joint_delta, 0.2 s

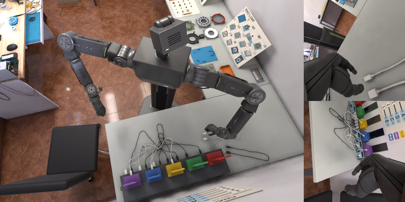R joints 2 101 -55 128 143 7 -113, 337 -340 967, 39 -18 -90, 42 91 0, 15, tips 13 20 105, 13 59 105, 6 37 62, -8 34 55, -18 33 50. L joints -42 81 -10 96 -67 55 14, 210 421 845, 31 -17 -94, 77 62 14, 16, tips 13 -19 104, 13 -59 105, 5 -37 62, -8 -34 55, -18 -33 50. Torso joints 857. Base. Camera 585 119 2103, -36 -12 -93, -30 95 -1

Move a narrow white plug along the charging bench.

R494500507499504499498500t500500500i500500500m500500499r500500500l500500499 L708389402396412710390499t500500500i499499500m500500500r500500500l500500500 B500500500
